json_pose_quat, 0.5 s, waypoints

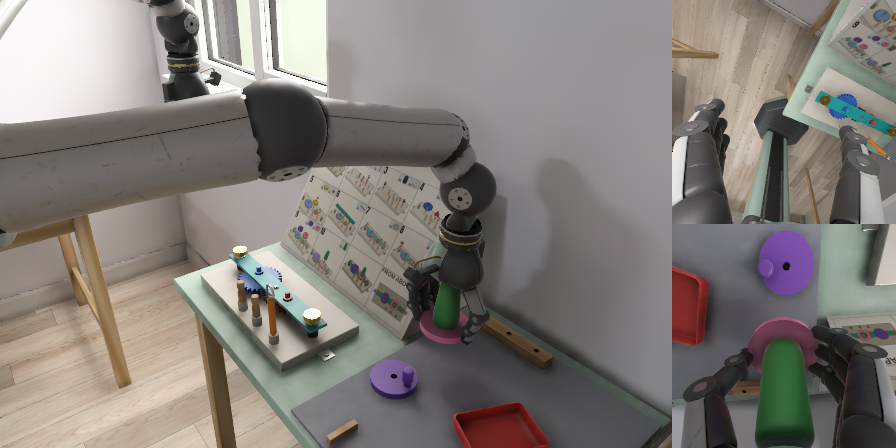R 700 -288 894, -1 4 -100, -12 99 4, 68, tips 0 -44 145, 23 39 146, 0 42 146, -23 34 146. L 479 256 1069, 0 0 -100, 44 -90 0, 126, tips 0 76 145, 23 -74 147, 0 -74 147, -23 -74 147. Base. Camera 215 -770 1422, 45 76 -47, 86 -51 -1
{"right": {"position": [0.700, -0.288, 0.894], "rotation": [0.005, 0.058, -0.998, -0.020], "gripper": 0.068, "thumb": [0.000, -0.044, 0.145], "index": [0.023, 0.039, 0.146], "middle": [0.000, 0.042, 0.146], "ring": [-0.023, 0.034, 0.146]}, "left": {"position": [0.479, 0.256, 1.069], "rotation": [0.000, 0.974, 0.228, -0.002], "gripper": 0.126, "thumb": [0.000, 0.076, 0.145], "index": [0.023, -0.074, 0.147], "middle": [0.000, -0.074, 0.147], "ring": [-0.023, -0.074, 0.147]}, "base": [0.000, 0.000, 0.000]}

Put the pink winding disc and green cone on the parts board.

{"right": {"position": [0.714, -0.292, 0.830], "rotation": [0.001, 0.058, -0.998, -0.017], "gripper": 0.053, "thumb": [0.000, -0.011, 0.137], "index": [0.023, 0.018, 0.142], "middle": [0.000, 0.021, 0.143], "ring": [-0.023, 0.016, 0.142]}, "left": {"rotation": [0.001, 0.974, 0.228, -0.002]}}
